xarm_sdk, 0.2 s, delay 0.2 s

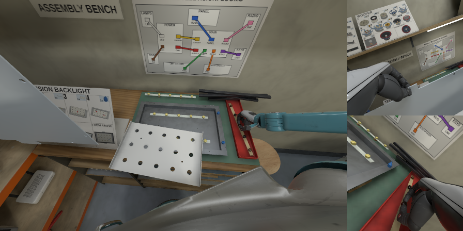R 364 -491 29, 5 6 -100, 94 -34 2, 4, tips 17 33 107, 18 58 109, 6 45 63. L 433 337 568, -1 -42 -91, -93 34 -15, 0, tips 14 -42 124, 20 -52 125, 4 -53 125. Base. Head -20 52. Camera 113 -26 619, 58 -21 -79, -34 -94 0
right.set_servo_cartesian([363.7, -491.5, 28.7, 178.6, -4.5, 70.0])
right.set_gripper_position(32)
right.move_thumb(16.9, 32.9, 106.8)
right.move_index(18.4, 57.6, 109.3)
right.move_middle(6.3, 45.4, 62.9)
left.set_servo_cartesian([432.6, 336.9, 567.9, -170.8, -23.5, -113.5])
left.set_gripper_position(0)
left.move_thumb(14.2, -41.8, 123.7)
left.move_index(19.5, -52.4, 125.0)
left.move_middle(4.3, -53.3, 124.7)
base.move(0.0, 0.0, 0.0)
head.move(-19.9, 51.9)

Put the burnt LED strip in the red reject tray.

right.set_servo_cartesian([363.7, -491.5, 28.9, 178.6, -4.5, 70.0])
right.set_gripper_position(77)
right.move_thumb(17.3, 29.0, 106.7)
right.move_index(18.0, 61.3, 108.8)
right.move_middle(6.3, 45.5, 62.9)
left.set_servo_cartesian([432.4, 337.0, 568.8, -170.8, -23.5, -113.6])
left.move_thumb(16.6, -67.8, 111.5)
left.move_index(19.7, -32.0, 114.8)
left.move_middle(4.7, -45.1, 120.2)
base.move(-0.1, 0.1, 0.0)
head.move(-19.8, 51.9)
